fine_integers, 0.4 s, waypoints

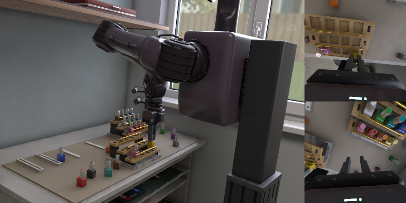R 506 -189 118, 0 0 -100, 58 -81 0, 29. L 363 -50 99, 0 0 -100, 16 -99 0, 13. Base. Camera -401 857 470, 64 -75 -18, -74 -66 9
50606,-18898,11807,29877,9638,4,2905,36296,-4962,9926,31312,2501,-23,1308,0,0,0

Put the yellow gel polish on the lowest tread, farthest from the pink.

50631,-18889,11794,29870,9634,-3,2905,36367,-4815,8196,31282,2460,-11,910,-15,4,0
